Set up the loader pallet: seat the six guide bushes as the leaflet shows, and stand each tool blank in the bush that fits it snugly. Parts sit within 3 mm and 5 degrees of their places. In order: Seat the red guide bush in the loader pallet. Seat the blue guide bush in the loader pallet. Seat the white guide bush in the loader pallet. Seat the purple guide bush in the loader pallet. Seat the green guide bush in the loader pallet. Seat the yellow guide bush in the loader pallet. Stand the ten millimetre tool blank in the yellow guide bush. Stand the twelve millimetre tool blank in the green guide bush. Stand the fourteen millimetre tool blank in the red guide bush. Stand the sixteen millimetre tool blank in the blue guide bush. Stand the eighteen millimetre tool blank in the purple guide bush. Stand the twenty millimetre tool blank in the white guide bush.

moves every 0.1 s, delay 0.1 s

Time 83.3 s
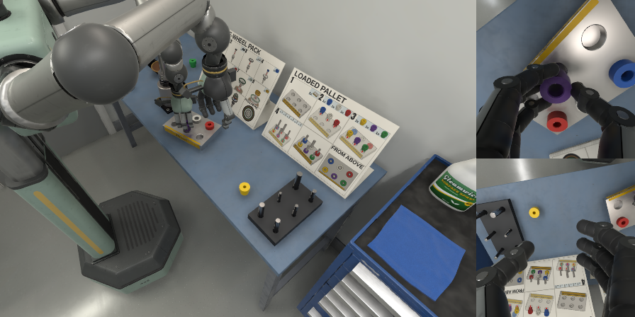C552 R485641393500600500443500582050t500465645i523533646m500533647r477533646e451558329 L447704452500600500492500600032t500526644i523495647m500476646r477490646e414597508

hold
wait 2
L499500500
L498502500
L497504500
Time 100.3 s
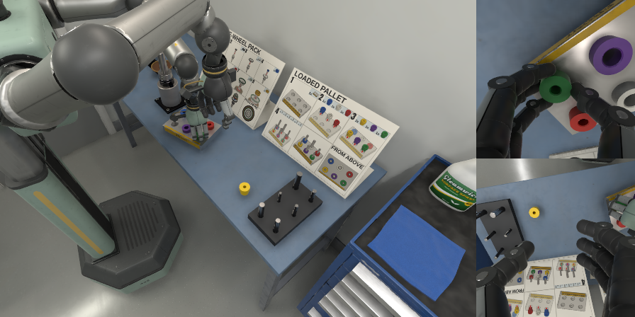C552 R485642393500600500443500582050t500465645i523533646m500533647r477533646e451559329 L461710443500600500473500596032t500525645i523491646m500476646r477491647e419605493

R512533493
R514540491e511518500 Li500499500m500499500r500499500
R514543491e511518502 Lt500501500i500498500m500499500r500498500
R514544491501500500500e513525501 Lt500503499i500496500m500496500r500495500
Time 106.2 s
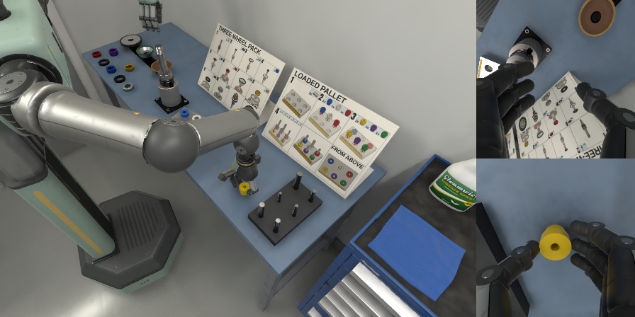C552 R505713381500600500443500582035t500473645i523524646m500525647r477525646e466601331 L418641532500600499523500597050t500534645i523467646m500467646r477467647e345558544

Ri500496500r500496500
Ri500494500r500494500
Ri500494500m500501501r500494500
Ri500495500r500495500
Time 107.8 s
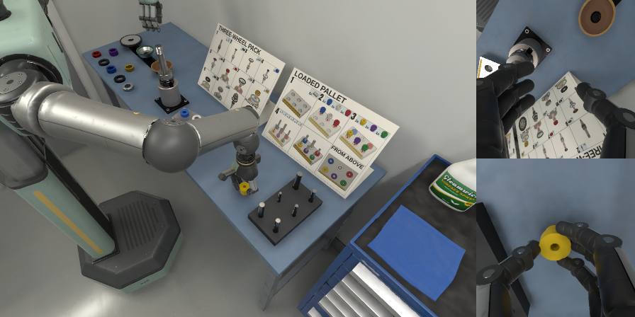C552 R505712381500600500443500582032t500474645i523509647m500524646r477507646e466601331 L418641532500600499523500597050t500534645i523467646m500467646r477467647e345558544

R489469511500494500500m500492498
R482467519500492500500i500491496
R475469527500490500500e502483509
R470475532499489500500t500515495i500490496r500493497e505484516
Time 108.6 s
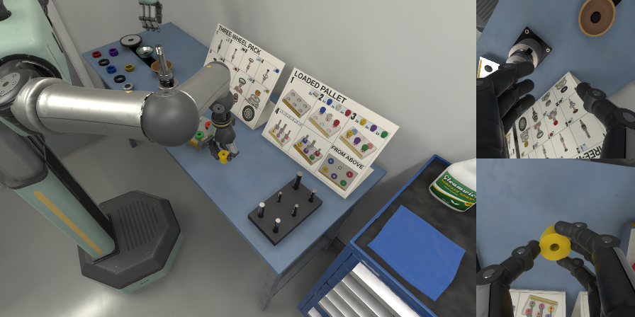C552 R485691403500600500422500563032t500474645i523508647m500524647r477507647e468590337 L418641532500600499523501597050t500534645i523467646m500467646r477467647e345558544

R465492536500486500500
R465493536500486501500e506492537
R465494537501485501500e504492540
R465495537501485500500
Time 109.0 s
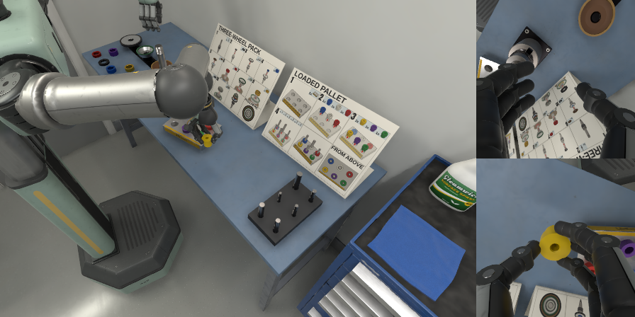C552 R470688420500600499410500544032t500474645i523508647m500524647r477507647e471587351 L418641532500600499523500597050t500534645i523467646m500467646r477467647e345558544

R465496537500486500500
R466498536500486500500
R465499536501486501500
R465501536501487501500e494500545
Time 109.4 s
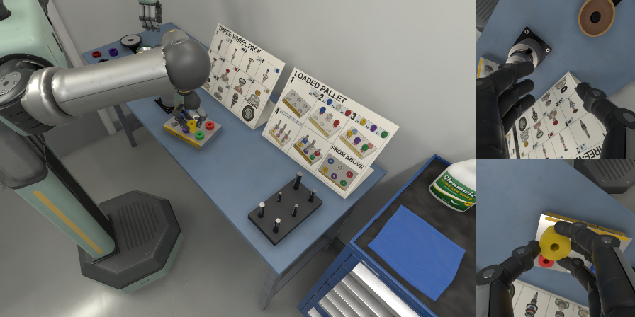C552 R455687437500600499403500523032t500474645i523508647m500524647r477507647e471586370 L418641532500600499523501597050t500534645i523467646m500467646r477467647e345558544

R465504537500487500500
R466510535500488500500
R468516533501489500500
R472520528501490500500
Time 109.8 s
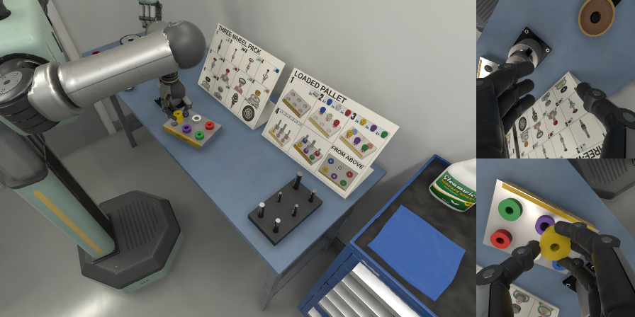C552 R440691454500600499400500504032t500474645i523508647m500524647r477507647e468587391 L418641533500600499523501597050t500534645i523467646m500467646r477467647e345558544

R479524520501492500500t500514495i500492496m500492497r500494497
R487523512501494500500t500516495i500491496m500491497r500493497
R494519505501496500500t500518494i500490496m500490497r500492497e495511512
R498511501t500519493i500490495m500489497
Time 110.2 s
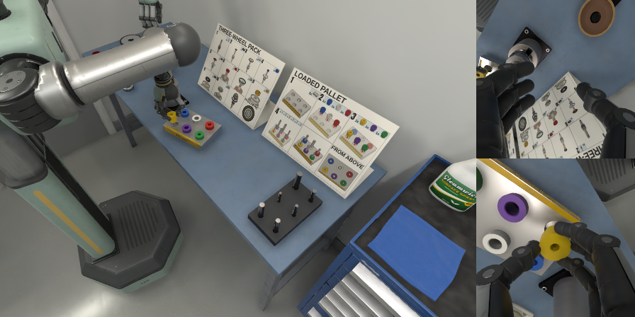C552 R432701462500600500400500493032t500474645i523508647m500524646r477507646e463595405 L418641533500600499523501597050t500534645i523467646m500467646r477467647e345558544

R499504499t500516495i500491496m500491498r500493497
R500500498500500500500t500513496i500493497m500492498r500495498
hold
hold
hold
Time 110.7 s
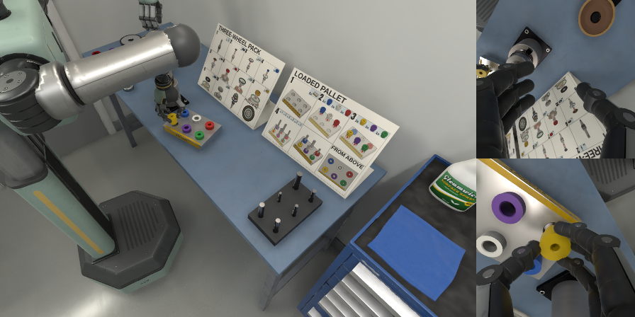C552 R432703462500600500400500492032t500474645i523507647m500524646r477507647e463596406 L418641532500600499523501597050t500534645i523467646m500467646r477467647e345558544

hold
R500499498
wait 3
R500500499
R501503499
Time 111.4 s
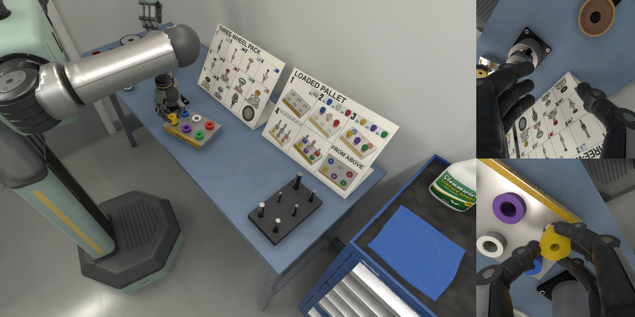C552 R432703462500600500400500492032t500474645i523507647m500524646r477507647e463596406 L418641532500600499523501597050t500534645i523467646m500467646r477467647e345558544

R501504500
R501504500
R500505499
R499505499
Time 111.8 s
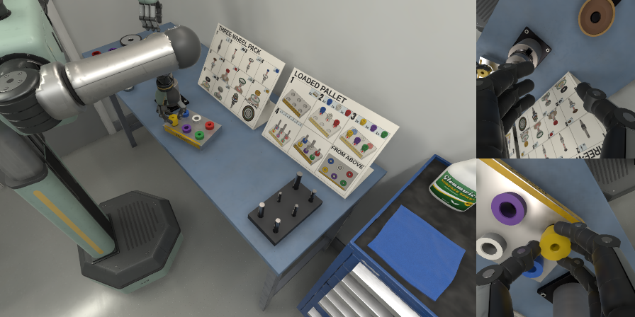C552 R432705463500600500400500492032t500474645i523507647m500524646r477507647e463597406 L418641532500600499523501597050t500534645i523467646m500467646r477467647e345558544

R499504499
R499504499
R500505499
R500505498
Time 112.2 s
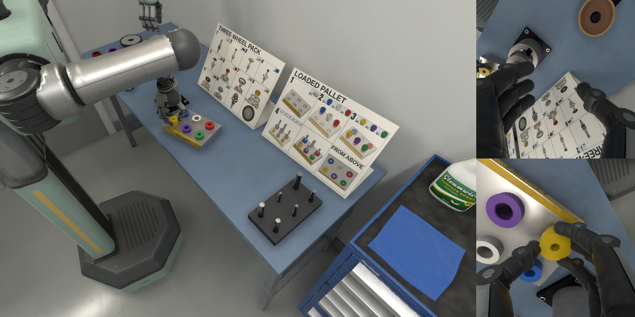C552 R432708463500600500400500492032t500474645i523507647m500524646r477507647e463599407 L418641532500600499523501597050t500534645i523467646m500467646r477467647e345558544

R500505498
R500505499
R499504499
R499502499
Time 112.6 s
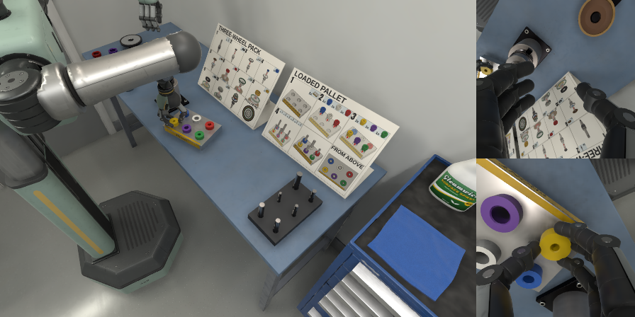C552 R432710463500600500400500492032t500474645i523507647m500524646r477507647e463601407 L418641532500600499523501597050t500534645i523467646m500467646r477467647e345558544

hold
Rt500515495m500491497r500493497
Rt500517495i500492497m500489497
Rt500513496i500493497m500492498r500494497
Rt500505499i500498499m500497499r500498499
Rt500499500i500501500m500501500r500501500
hold
Ri500501500m500501500r500501500
Rt500499500i500501500m500501500r500502500
Rt500497500i500504500m500503500r500504500
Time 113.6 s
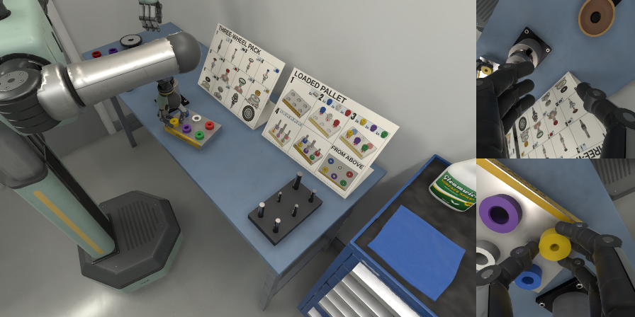C552 R432710463500600500400500492035t500472645i523509647m500525646r477508647e463601407 L418641532500600499523501597050t500534645i523467646m500467646r477467647e345558544

Rt500493500i500510500m500507500r500510500
Rt500490500i500518500m500510500r500518500
Rt500491500i500521499m500509500r500522499
Ri500517500m500505500r500518500
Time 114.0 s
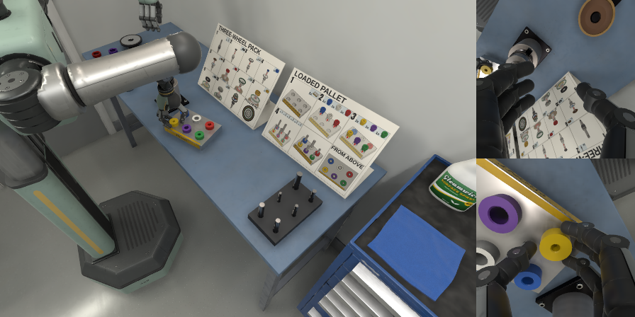C552 R432711463500600500400500492047t500467645i523518647m500531646r477517646e463601407 L418641532500600499523501597050t500534645i523467646m500467646r477467647e345558544

Rt500498500i500509500m500501500r500509500
R500498498t500501500i500503500m500499500
R500492499t500502500m500498500
R500486498t500503500m500497500
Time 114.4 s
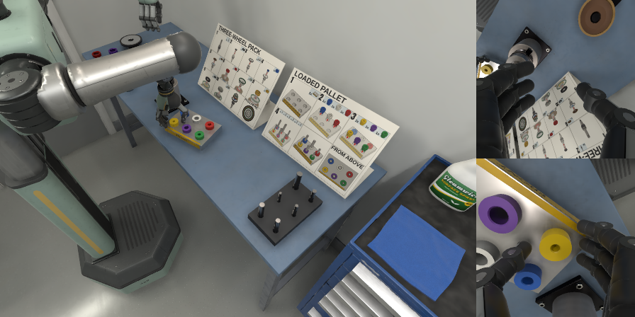C552 R432711463500600500400500492056t500462645i523533646m500536646r477533646e463601407 L418641532500600499523501597050t500534645i523467646m500467646r477467647e345558544

R503481494t500503500
R508479488t500503500
R515481478
R522484470e512484468
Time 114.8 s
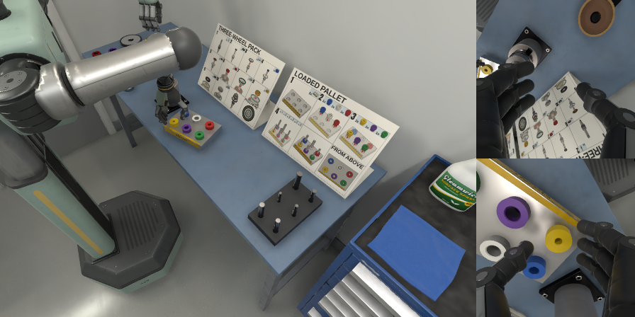C552 R434703460500600500400500492051t500464645i523533646m500533646r477533646e464596403 L418641533500600499523501597050t500534645i523467646m500467646r477467647e345558544

R523489468
R520492471
R515495478
R511496485
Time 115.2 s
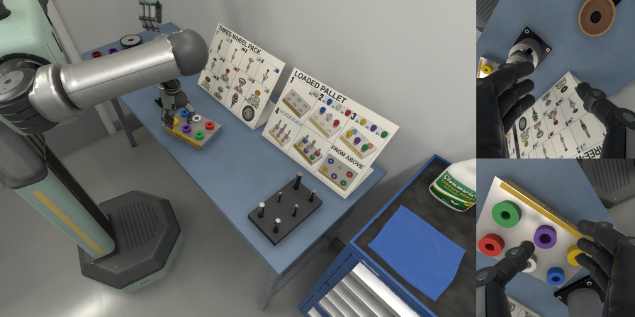C552 R443698448500600500400500492050t500465645i523533646m500533646r477533646e469591388 L418641532500600499523501597050t500534645i523467646m500467646r477467647e345558544

R505498492
hold
hold
hold
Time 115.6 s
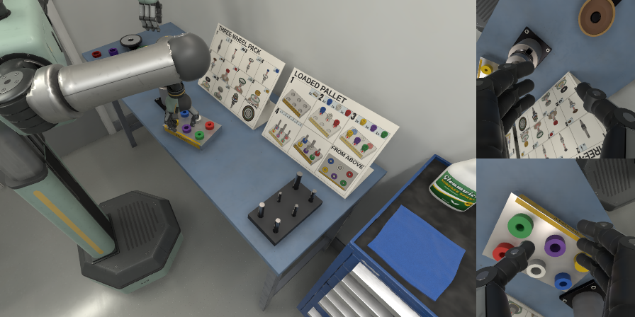C552 R446697444500600500400500492050t500466645i523533646m500533646r477533646e470590384 L418641532500600499523501597050t500534645i523467646m500467646r477467647e345558544

hold
B503501497
B511503489
R501500499 B523505478
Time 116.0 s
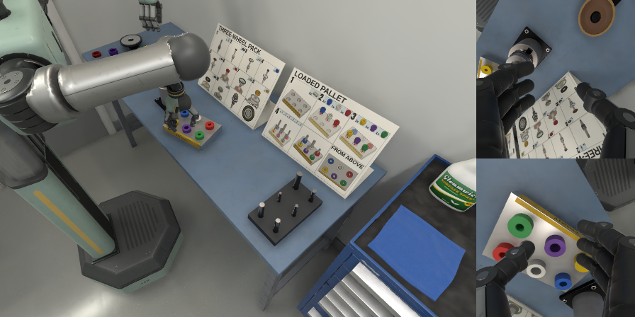C552 R447697444500600500400500492050t500466645i523533646m500533646r477533646e471590384 L418641532500600499523500597050t500534645i523467646m500467646r477467647e346558545

R503501500500500500500 B534508467
B542509459
B545510456
B547510454
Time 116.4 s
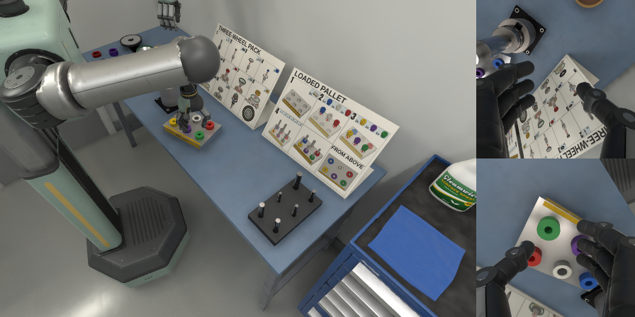C552 R460697443500600500400500502050t500466645i523533646m500533646r477533646e478590381 L440642534500600499532501595050t500534645i523467646m500467646r477467647e370558552

B544509456
B540508460
B530507470
B519505481
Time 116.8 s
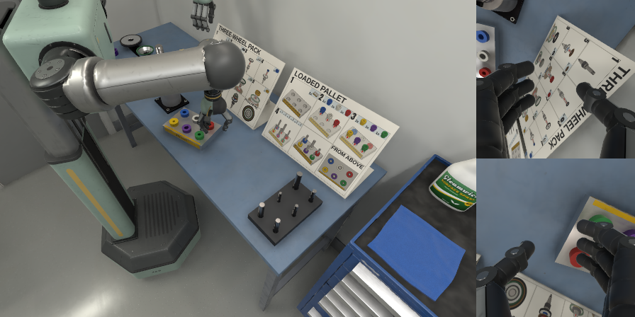C552 R480697439500600500401500515050t500466645i523533646m500533646r477533646e489590375 L472642532500600499545501589050t500534645i523467646m500467646r477467647e404558560

B508502492
hold
hold
hold
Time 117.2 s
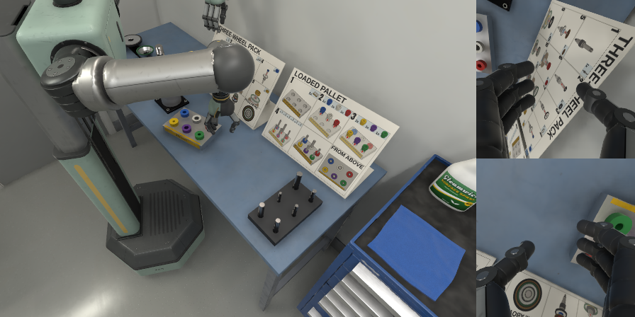C552 R485697437500600500402500518050t500466645i523533646m500533646r477533646e492590373 L480641531500600499548501588050t500534645i523467646m500467646r477467647e413558561

hold
hold
hold
hold
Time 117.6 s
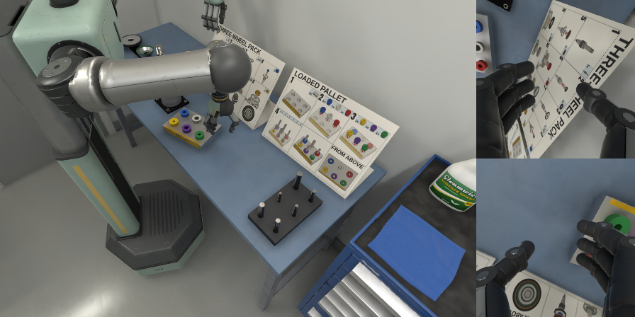C552 R485697437500600500402500519050t500466645i523533646m500533646r477533646e492590373 L480642530500600499548501588050t500534645i523467646m500467646r477467647e413558561

hold
R503497492t500504500i500497500m500497500r500497500
R510495485t500505500i500496500m500495500r500496500
R516492476500501500500t500505500i500496500r500496500
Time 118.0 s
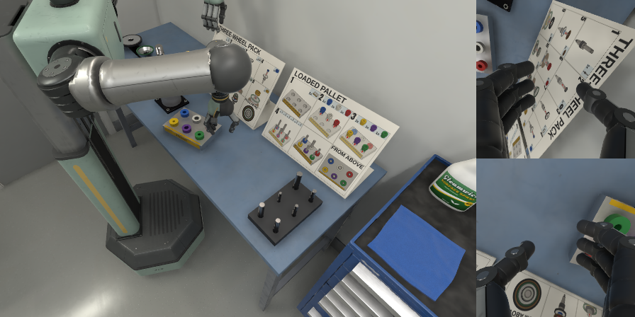C552 R485697436500600500402500518048t500466645i523532646m500533646r477532646e492590372 L480641531500600499548501588050t500534645i523467646m500467646r477467647e413558561

R521489468500502500500t500505500i500496500m500495500r500496500
R524488463t500505500i500496500m500495500r500496500
R526487460500502500500i500496500r500496500
R528487458500502500500t500508498m500497500e488490464
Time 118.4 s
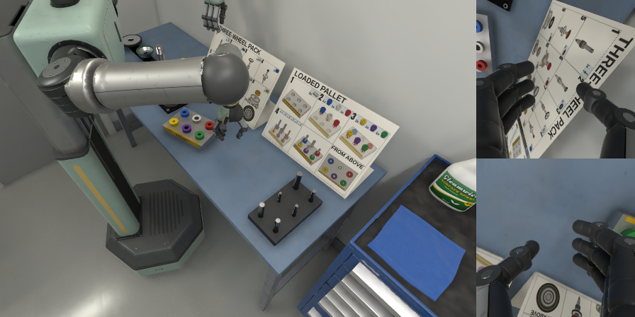C552 R494693424500600500402500520037t500472645i523527646m500527646r477527646e489587358 L480641530500600499548501588050t500534645i523467646m500467646r477467647e413558561

R528486459500502500500t500501500i500500501m500499500r500500501
R528486459500503500500i500499500r500499500
R528487459500503500500i500499500r500499500
R528489459500502500500
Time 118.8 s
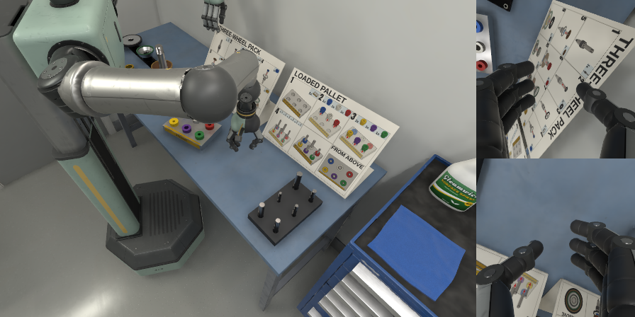C552 R507687405500600500403500524031t500475645i523526647m500524646r477526647e483583343 L480641530500600499548501588050t500534645i523467646m500467646r477467647e413558561

R529491457499502500500e489496481
R529494459499502499500e491497486
R529499459500503499500e493501488
R527506460
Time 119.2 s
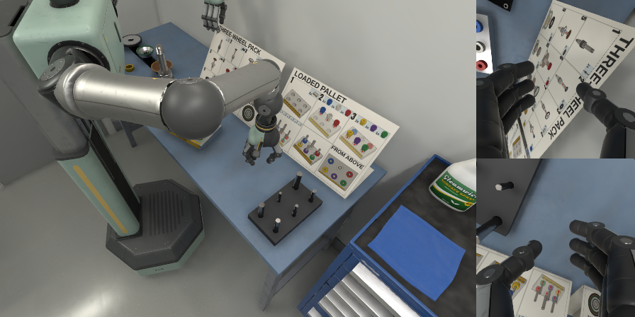C552 R520683387500600500404500527032t500475645i523525646m500524646r477525646e478582333 L480641530500600499548501588050t500534645i523467646m500467646r477467647e413558561

R525513462500502500500
R520520470e503519497
R514523479499501499500e505521500
R507521488499501499500 L499500500
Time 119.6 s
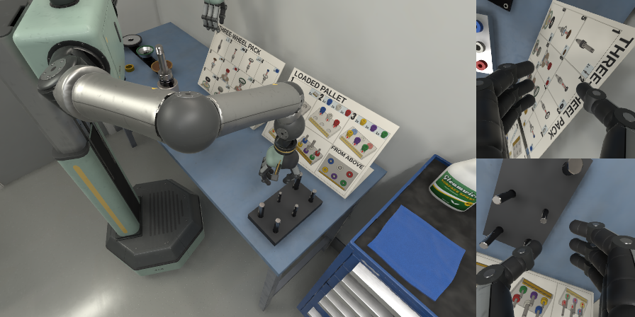C552 R531689371499600501405499530032t500474645i523525646m500524646r477525646e477587329 L480641530500600499548500588050t500534645i523467646m500467646r477467647e413558561

R502514496
R499507500
hold
R499499500
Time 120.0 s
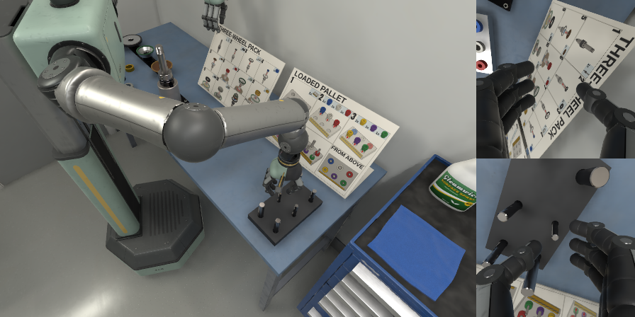C552 R533696367500600500405500531032t500474645i523525646m500524646r477525646e478591330 L480642530500600499548500588050t500534645i523467646m500467646r477467647e413558561

hold
R499500500
R500508500
R501517500
R501518500
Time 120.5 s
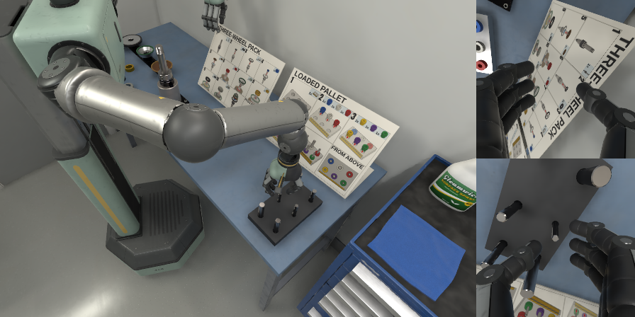C552 R533697368500600500405500531032t500474645i523525646m500524646r477525646e478592330 L480641530500600499548500588050t500534645i523467646m500467646r477467647e413558561

R500514500
R499508500
hold
hold
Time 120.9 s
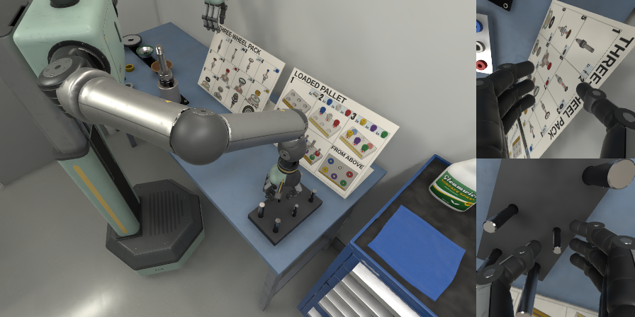C552 R534704367500600500405500531032t500474645i523525646m500524646r477525646e480596331 L480642530500600499548500588050t500534645i523467646m500467646r477467647e413558561

hold
hold
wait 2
R498499501
hold
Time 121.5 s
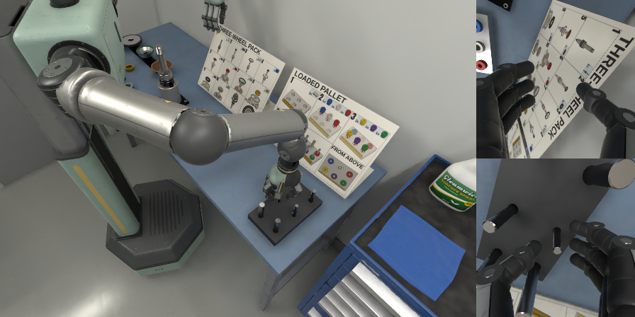C552 R534704368500600500405500531032t500474645i523525646m500524646r477525646e480596331 L480642530500600499548500588050t500534645i523467646m500467646r477467647e413558561

R499499500
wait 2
Rt500514500m500489500
Rm500483495
Rm500483494
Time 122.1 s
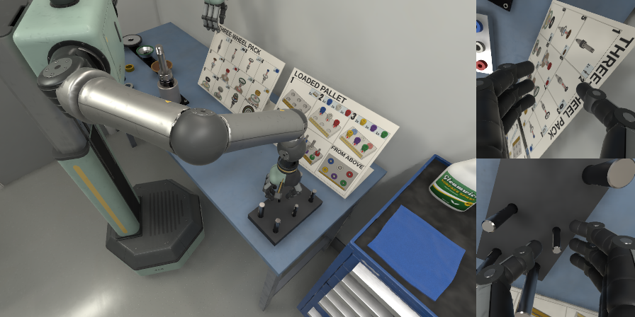C552 R534704368500600500405500531028t500477645i523525646m500522647r477525646e480596331 L480642530500600499548500588050t500534645i523467646m500467646r477467647e413558561

Rm500483493
Rt500504500m500485494
Rt500507498m500485492
Rt500511497m500484491
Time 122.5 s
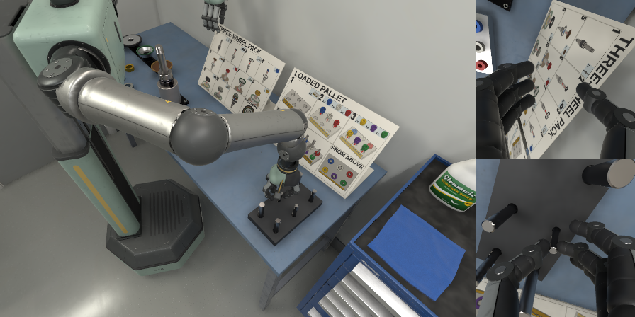C552 R534704368500600500405500531005t500485646i523525646m500508643r477525646e480596331 L480641530500600499548500588050t500534645i523467646m500467646r477467647e413558561

Rt500514496
Rt500517494
Rt500519492
hold
hold
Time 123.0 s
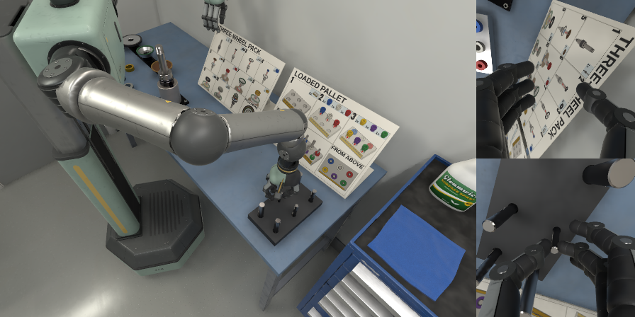C552 R534704368500600500405500531004t500488646i523525646m500509643r477525646e480596331 L480642530500600499548500588050t500534645i523467646m500467646r477467647e413558561

R498492500
R498484500
R498475501
R495470503
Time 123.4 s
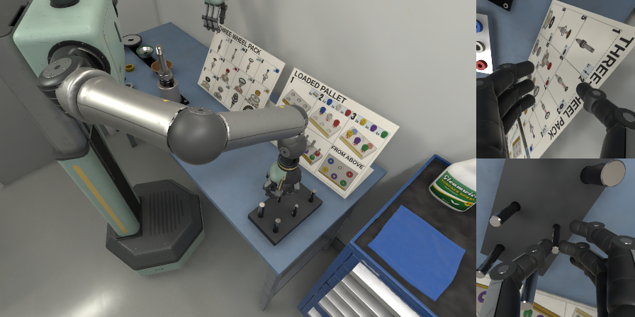C552 R534700368500600500405500531004t500488646i523525646m500510643r477525646e479594330 L480642530500600499548500588050t500534645i523467646m500467646r477467647e413558561

R489467510500499500500
R480468518500498500500
R471472525500498501500e496485499
R466479530500498501500e498486502
